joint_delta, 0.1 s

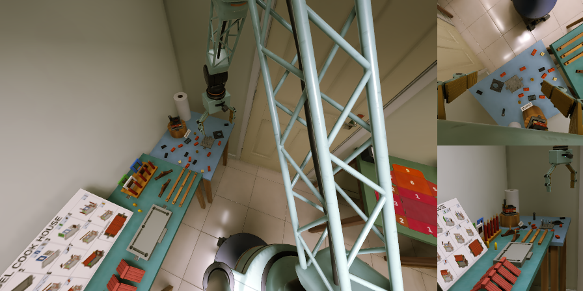R joints -38 44 108 -2 29 -8, 616 456 254, 0 -2 -100, -74 67 -2, 176. Torso joints 255. Camera 47 235 944, 53 20 -82, 35 -94 0

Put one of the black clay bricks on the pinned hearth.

R464524457520515458501
